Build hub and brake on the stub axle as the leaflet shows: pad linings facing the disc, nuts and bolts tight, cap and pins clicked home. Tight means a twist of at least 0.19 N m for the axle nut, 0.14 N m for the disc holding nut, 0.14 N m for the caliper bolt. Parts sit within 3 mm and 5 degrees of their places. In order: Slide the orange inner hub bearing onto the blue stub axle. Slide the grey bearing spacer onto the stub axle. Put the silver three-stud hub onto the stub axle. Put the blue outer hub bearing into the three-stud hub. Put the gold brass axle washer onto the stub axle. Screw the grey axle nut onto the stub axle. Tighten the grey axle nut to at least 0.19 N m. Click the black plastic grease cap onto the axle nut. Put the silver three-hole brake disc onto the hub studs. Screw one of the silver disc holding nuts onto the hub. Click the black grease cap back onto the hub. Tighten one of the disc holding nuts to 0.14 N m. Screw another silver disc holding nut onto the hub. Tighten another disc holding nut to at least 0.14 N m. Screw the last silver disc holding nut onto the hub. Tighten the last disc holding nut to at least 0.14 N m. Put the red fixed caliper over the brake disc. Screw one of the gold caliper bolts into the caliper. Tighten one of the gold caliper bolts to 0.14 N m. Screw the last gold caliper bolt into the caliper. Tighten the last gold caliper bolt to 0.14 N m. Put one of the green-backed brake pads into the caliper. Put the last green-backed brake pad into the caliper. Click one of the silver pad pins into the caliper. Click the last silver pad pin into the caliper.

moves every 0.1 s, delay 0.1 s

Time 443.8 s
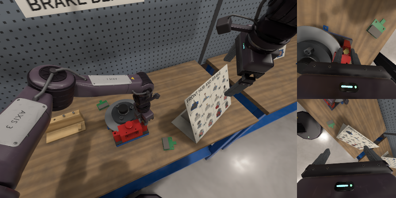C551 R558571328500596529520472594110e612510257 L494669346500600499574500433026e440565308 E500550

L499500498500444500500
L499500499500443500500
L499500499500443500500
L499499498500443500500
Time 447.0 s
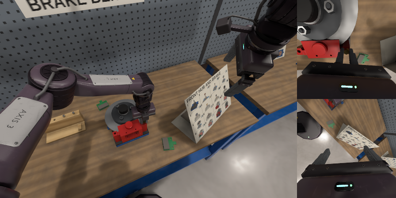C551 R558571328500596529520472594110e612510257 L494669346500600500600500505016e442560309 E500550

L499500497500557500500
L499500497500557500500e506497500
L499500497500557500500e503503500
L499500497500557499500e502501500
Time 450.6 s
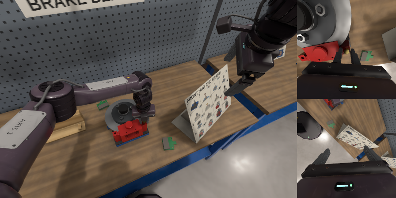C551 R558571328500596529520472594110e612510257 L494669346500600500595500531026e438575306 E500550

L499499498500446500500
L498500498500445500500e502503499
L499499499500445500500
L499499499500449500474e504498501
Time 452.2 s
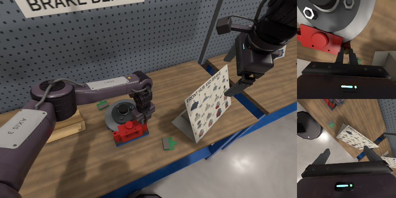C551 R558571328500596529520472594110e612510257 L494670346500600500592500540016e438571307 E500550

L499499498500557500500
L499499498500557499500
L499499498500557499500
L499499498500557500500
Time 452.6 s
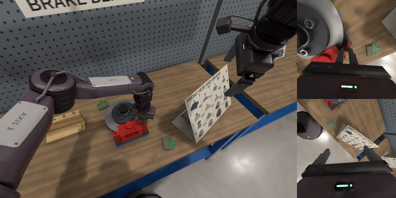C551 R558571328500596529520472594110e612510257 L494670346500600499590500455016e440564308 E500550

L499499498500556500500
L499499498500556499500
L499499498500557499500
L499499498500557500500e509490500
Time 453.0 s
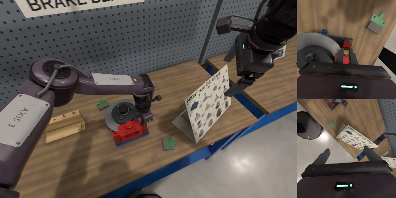C551 R558571328500596529520472594110e612510257 L494670346500600499524499403016e444558309 E500550

L499499498500557500500e506498500
L499499498500553500500
L499499498500533500500
hold
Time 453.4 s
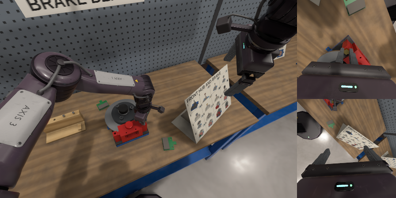C551 R558571328500596529520472594110e612509257 L494670346500600500454499411016e446555309 E500550

hold
hold
L499499498500512499500
L499499498500524499500
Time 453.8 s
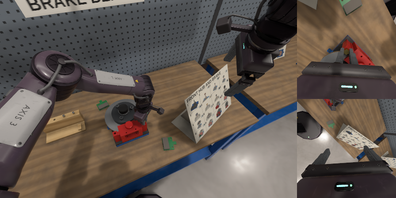C551 R558571328500596529520472594110e612510257 L494670346500600500447500415016e446554309 E500550

L499499498500528500500
L499499498500528500500
L499499498500528500500
L499499498500527500500
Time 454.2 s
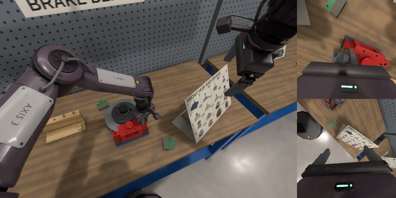C551 R558571328500596529520472594110e612510257 L494670346500600499417500444017e449551309 E500550

L499499498500518500500
hold
L498499499
hold
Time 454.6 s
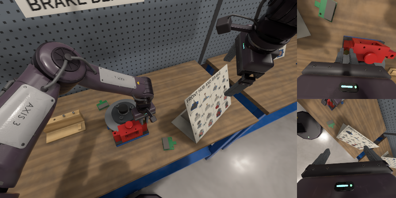C551 R558571328500596529520472594110e612509257 L494670346500600499409500458018e450549309 E500550

hold
hold
L498499500
L497499500
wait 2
L497499500501500500510
L497499500501500500508
hold
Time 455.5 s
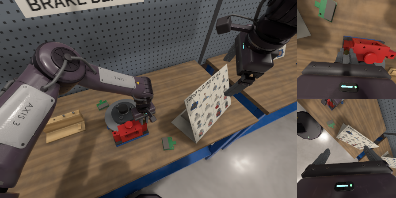C551 R558571328500596529520472594110e612509258 L493670346500600500409500458018e449549309 E500550

hold
hold
hold
hold
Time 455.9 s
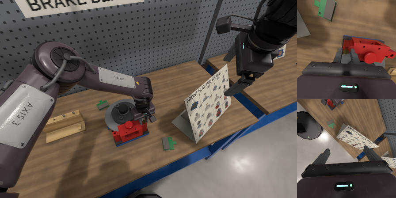C551 R558571328500596529520472594110e612509257 L493670346500600500409500458026e449549309 E500550

L500499499
hold
hold
hold
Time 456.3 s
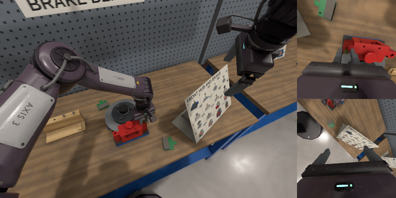C551 R558571328500596529520472594110e612510257 L493669347500600500409500458026e450549309 E500550

hold
L499491498
L498482498
L492475499500496500500
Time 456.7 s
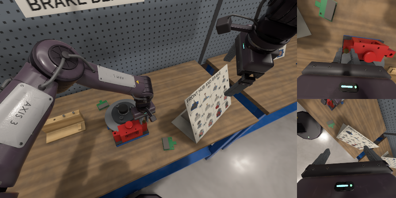C551 R558571328500596529520472594110e612509257 L493666346500600500409500458026e449546309 E500550

L483474499500490500511
L466481500501479500500
L449491500502469500500
L441497499502464500500e449504494
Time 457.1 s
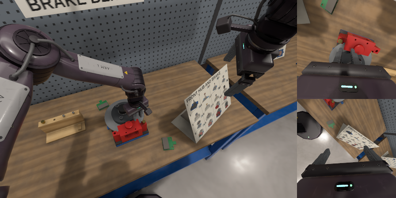C551 R558571328500596529520472594110e611509258 L479658347500600502426501432026e434540308 E500550

L439497499502463500500e447510490
L440497499502463500500e448513486
L442498499502464500500e450516482
L442498499503464499500e457512480
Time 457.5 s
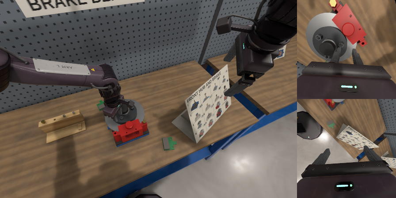C551 R559571328500596529520472594110e613510257 L454657347498600504474504403037e410545301 E500550

L441499499503463499500
L441498500503463499500
L441499500503463499500
L441499500503464498500
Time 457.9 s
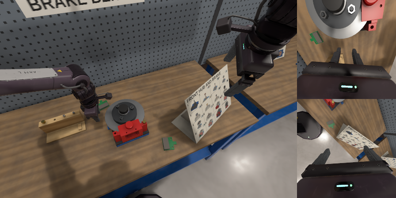C551 R559571328500596529520472594110e613510257 L428657348497600508531508405037e394548290 E500550

L441500499503464498500
L442500499503463498500
L442499500504463498500
L442499500504464497500
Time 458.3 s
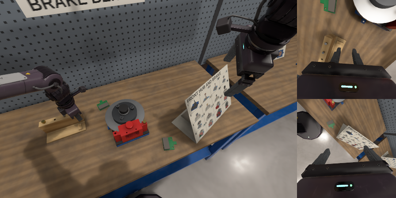C551 R559571328500596529520472594110e613510258 L402657348496599510577510437037e384551279 E500550

L442499499504464497500
L442499499504464497500e492503489
L442499500504464496500
L443499500504464496500
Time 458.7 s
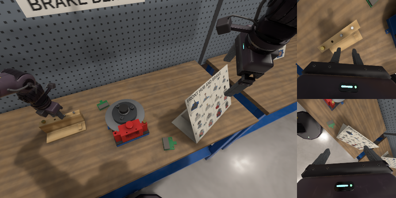C551 R559571328500596529520472594110e613510258 L376657348495599513599507489037e379553273 E500550

L445500499504465497500
L453502500504470497500
L463506499504476497500
L478510499502486499500
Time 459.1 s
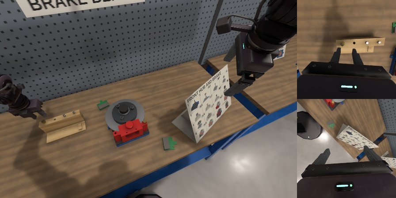C551 R559571328500596529520471594110e613510258 L354659349494599516594500535037e380557273 E500550

L492512499501494500500
L500507499
hold
L501498499
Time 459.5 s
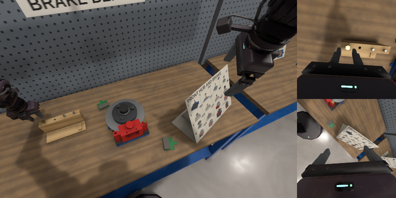C551 R559571328500596529520472594110e613510257 L352663349493598516592500540037e380559274 E500550

hold
L501500499
L503506500
L504512501500501500500
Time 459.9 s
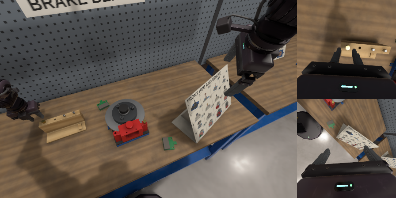C551 R559571328500596529520471594110e613510258 L352664349493598516592500540037e381560275 E500550

L504517500
L503520500500501501500
L502517499
L501511498
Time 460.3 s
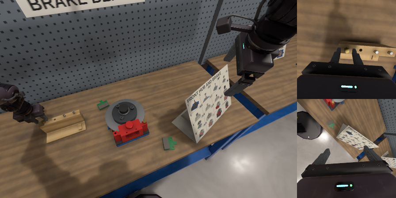C551 R559571328500596529520472594110e613510257 L353672350493598516592501538037e384565278 E500550

L501504498501500500500
hold
L501498498
L501498498500500500463
